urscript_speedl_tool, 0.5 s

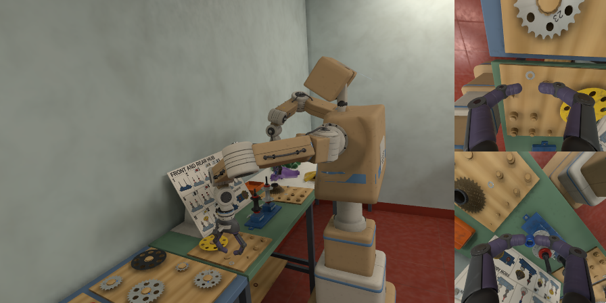R 216 443 1413, 0 100 1, 16 1 -99, 11, tips 0 -14 130, 0 13 130. L -50 579 932, 0 100 1, -88 -1 47, 25, tips 0 21 130, 0 -21 131. Base. Camera 1426, -2 20 98, 99 11 0

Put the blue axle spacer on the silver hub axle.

speedl(in_tool([-0.121, 0.069, -0.079, 0.00, 0.01, -0.25]), a=5) # right
rq_move(255) # right
set_thumb([0.000, 0.000, 0.000]) # right
set_index([0.000, 0.000, 0.000]) # right
speedl(in_tool([0.001, 0.000, 0.000, 0.00, 0.00, 0.00]), a=5) # left
rq_move(205) # left
set_thumb([0.000, 0.000, 0.000]) # left
set_index([0.000, 0.000, 0.000]) # left
set_base([0.000, 0.000, 0.000])
